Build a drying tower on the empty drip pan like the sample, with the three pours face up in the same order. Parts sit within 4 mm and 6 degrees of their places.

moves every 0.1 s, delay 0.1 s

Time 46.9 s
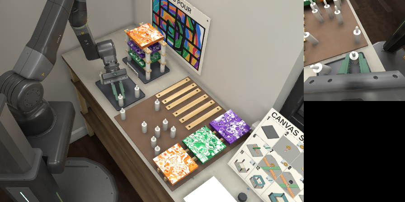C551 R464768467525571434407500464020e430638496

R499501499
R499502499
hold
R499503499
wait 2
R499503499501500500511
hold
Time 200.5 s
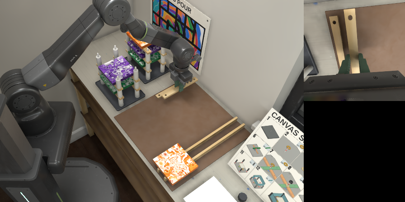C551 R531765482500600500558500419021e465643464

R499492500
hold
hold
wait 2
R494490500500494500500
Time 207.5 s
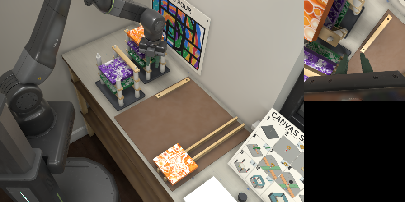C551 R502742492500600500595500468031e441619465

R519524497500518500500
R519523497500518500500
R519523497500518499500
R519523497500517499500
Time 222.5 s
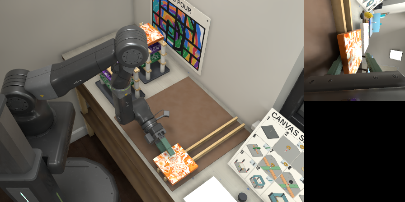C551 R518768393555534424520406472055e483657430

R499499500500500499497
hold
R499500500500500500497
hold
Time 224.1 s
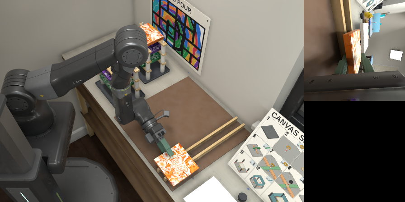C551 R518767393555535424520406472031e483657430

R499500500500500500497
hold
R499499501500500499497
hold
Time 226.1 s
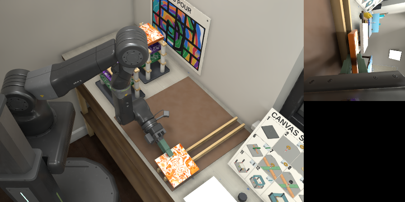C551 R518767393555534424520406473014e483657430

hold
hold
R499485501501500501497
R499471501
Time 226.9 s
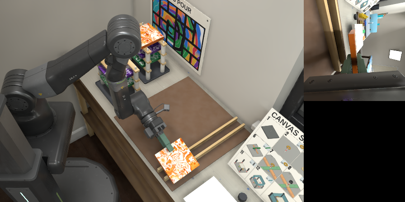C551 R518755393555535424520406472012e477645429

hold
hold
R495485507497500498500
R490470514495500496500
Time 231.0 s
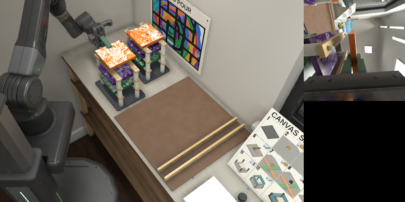C551 R455722499558501418500400499012e402642509

R500519499
R499513499
R499507498
hold
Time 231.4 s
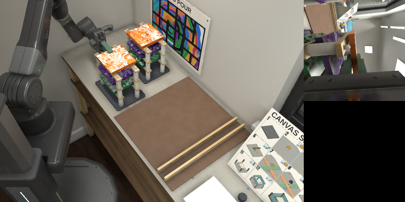C551 R455730499558501418500400499012e403647512

hold
hold
R499499499500500500523
hold
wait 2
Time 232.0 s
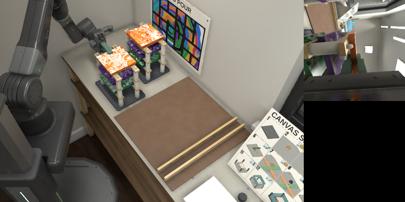C551 R455730499558501418501400499018e403647512

hold
hold
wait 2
R498500502504500503500
R496500505509500506500
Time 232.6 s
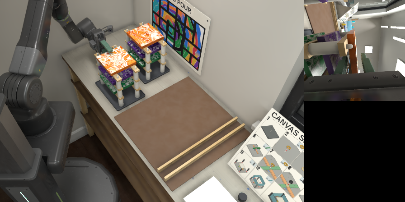C551 R455730499558502418501400498035e402646512

R493499507513500509500
R492499508514500510500
R493499509515500510500
R493499510515500511500
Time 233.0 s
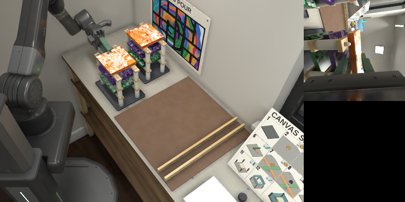C551 R452730503556525421514403480035e399635506

R492495509515500511500
R492488509515500510500
R493476508515500510500
R494465508515500510500
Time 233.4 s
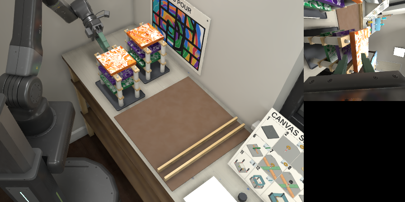C551 R449726507550551430529414459035e397622494

R494461507515501510500
R494463507514501510500
R495471506510500508500
R497481504507500505500
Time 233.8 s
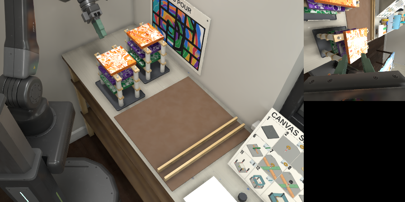C551 R446710511540572443541430441035e396609478

R498491501
R499497499
hold
hold
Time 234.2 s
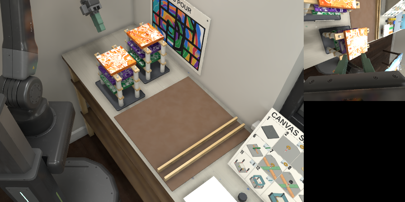C551 R446707512538575446543434438035e395608475

hold
hold
hold
hold
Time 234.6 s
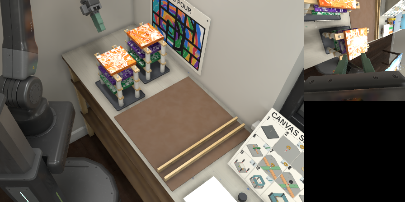C551 R446707512538575446543434438035e395608475

hold
hold
hold
hold
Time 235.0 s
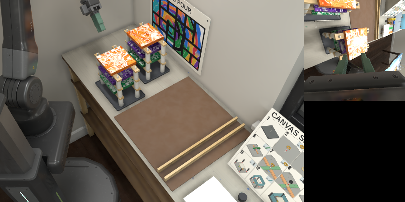C551 R446707512538575446543434438035e395608475

done
